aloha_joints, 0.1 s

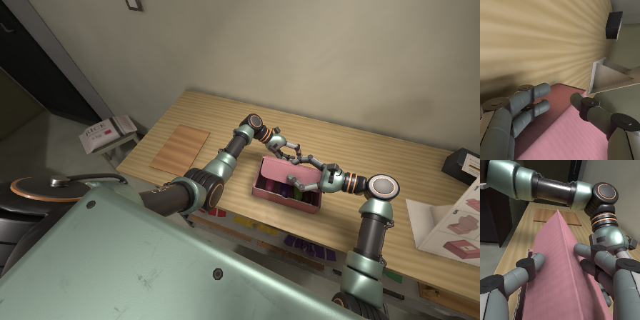R joints 9 -2 98 70 -92 4, 479 -5 176, 7 95 -31, 98 0 21, 38, tips 0 -27 145, 12 25 145, -12 32 147. L joints 33 -5 55 54 -81 93, 610 -1 80, 10 -84 -53, 6 -53 85, 24, tips 0 21 145, 12 -20 146, -12 -20 146. Torso joints 766. Base. Camera 119 30 696, 51 23 -83, 41 -91 0
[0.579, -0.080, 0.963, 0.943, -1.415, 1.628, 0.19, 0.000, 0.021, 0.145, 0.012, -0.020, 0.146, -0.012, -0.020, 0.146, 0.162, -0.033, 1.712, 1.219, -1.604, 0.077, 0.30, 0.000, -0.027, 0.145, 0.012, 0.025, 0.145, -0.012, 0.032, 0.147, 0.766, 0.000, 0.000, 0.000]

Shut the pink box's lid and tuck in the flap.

[0.539, -0.079, 1.023, 0.939, -1.414, 1.656, 0.19, 0.000, 0.021, 0.145, 0.012, -0.020, 0.147, -0.012, -0.019, 0.146, 0.119, -0.025, 1.723, 1.242, -1.585, -0.086, 0.16, 0.000, -0.018, 0.143, 0.012, 0.021, 0.144, -0.012, 0.018, 0.144, 0.766, 0.000, 0.000, 0.000]
